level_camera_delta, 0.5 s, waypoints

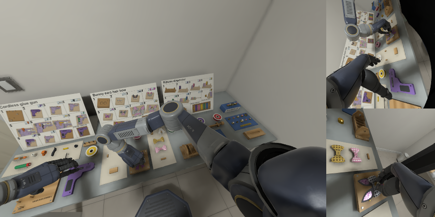R -135 625 204, 0 100 0, 90 0 -45, 4, tips 15 38 124, 23 56 125, 6 57 125, -10 43 56, -22 41 51. L -412 509 94, -23 95 21, -75 -4 -66, 96, tips 15 12 123, 21 -106 124, 4 -106 125, -13 -107 122, -28 -104 102. Base. Camera 688, 0 73 69, 100 0 0

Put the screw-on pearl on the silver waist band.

R497502500500500500496t500510496i499496499m500492496r500500500l501500501 L500500500t500500500 B500500500
